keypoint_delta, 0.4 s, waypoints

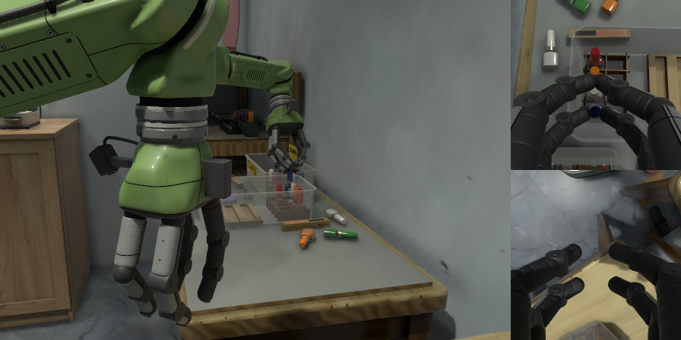R -70 203 337, -1 100 0, 38 0 92, 24, tips 18 -20 147, 18 20 147, -18 20 146, -18 -20 146. L 91 213 944, 13 83 -54, -97 1 -23, 0, tips 18 5 146, 18 -8 146, -18 -12 147, -18 11 147. Base. Camera 337, 0 23 97, 100 -1 0

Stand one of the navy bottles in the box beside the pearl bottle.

R500500500498500495502500504t500500500i500500500m500500500r500500500 L489518496514501505514498505t500497499i500504498m500506498r500494498 B500500500
